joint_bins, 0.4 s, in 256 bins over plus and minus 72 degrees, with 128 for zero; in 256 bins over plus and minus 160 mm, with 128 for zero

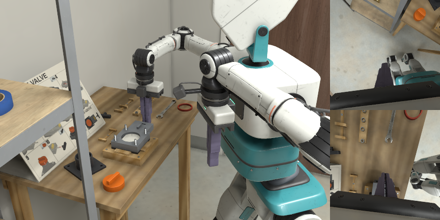R joints 91 78 -88 128 92 -93 -4, 344 -323 55, 0 0 -100, -81 59 0, 4. L joints 137 60 -99 129 -51 100 -110, 280 230 228, 0 0 -100, 0 -100 0, 0. Torso joints 322. Base. Camera 583 1008 804, -20 -86 -46, -97 24 -2

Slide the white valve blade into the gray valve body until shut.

128 126 128 127 128 128 130 50 128 128 128 128 128 128 128 0 128 128 128 128
